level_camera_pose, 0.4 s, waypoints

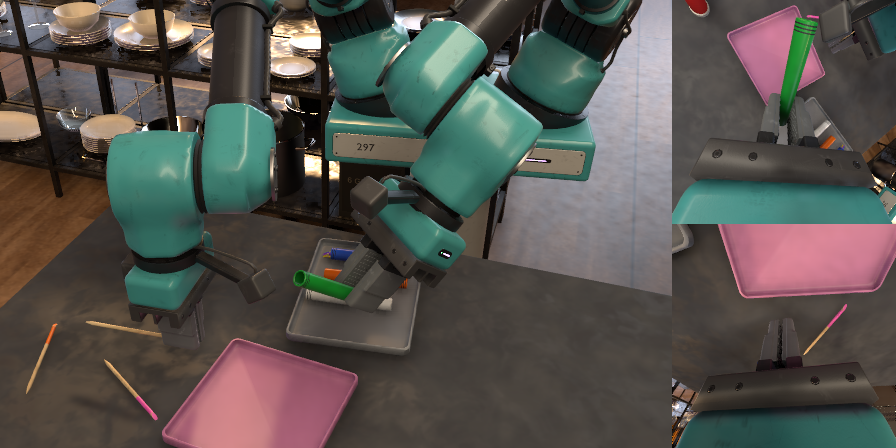R -158 550 602, 3 100 -1, -26 -1 -97, 3. L 25 473 579, -60 76 -23, -50 -13 86, 14. Camera 595, 0 56 83, 100 -1 0
R460638401503600499474499403003 L506618395440576477450487586014

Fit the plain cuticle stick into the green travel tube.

R461621394535592481440507421000 L506618395440576477450487586000
